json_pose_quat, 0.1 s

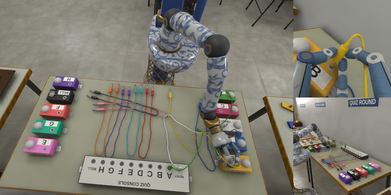R 742 302 87, 90 41 -14, 41 -91 -1, 14, tips 0 -18 146, 11 8 144, -11 8 144. Base. Camera 858 -104 844, -49 -1 -87, -8 100 3
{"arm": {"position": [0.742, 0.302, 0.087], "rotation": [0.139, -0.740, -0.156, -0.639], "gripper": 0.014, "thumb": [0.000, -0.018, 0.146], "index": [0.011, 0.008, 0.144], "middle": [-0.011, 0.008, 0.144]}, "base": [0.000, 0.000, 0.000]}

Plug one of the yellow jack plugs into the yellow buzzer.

{"arm": {"position": [0.741, 0.302, 0.087], "gripper": 0.000, "thumb": [0.000, -0.002, 0.138], "index": [-0.006, -0.003, 0.133], "middle": [0.006, -0.004, 0.133]}}
